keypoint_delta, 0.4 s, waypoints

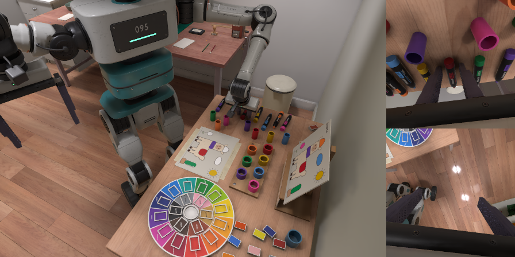R -377 423 438, 0 100 0, -81 0 -58, 128. L 219 741 852, 23 86 45, -89 0 46, 38. Base. Camera 759, -2 70 72, 100 2 0

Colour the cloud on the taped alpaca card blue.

L521467481500500500500500499 B500500500
